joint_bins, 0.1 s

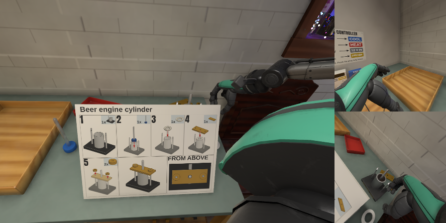R joints 55 134 -75 128 92 -21 21, 310 -512 199, 8 5 -100, 96 -28 6, 35, tips 15 22 124, 23 71 125, 6 72 125, -10 40 66, -22 39 59. L joints -9 10 12 137 20 -50 36, 485 249 204, 61 -41 -67, -78 -48 -41, 96, tips 15 12 123, 21 -106 124, 4 -106 125, -13 -107 122, -28 -104 102. Torso joints 273. Base. Head -41 37. Camera 107 -57 555, 54 -53 -65, -65 -75 6

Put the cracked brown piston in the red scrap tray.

126 125 136 129 108 120 163 96 128 128 128 128 128 128 128 128 128 128 128 128 128 128 128 128 128 128 128 128 128 128 255 128 128 128 128 128 128 128 128 128 128 128 128 128 128 128 128 128 128 128 128 128
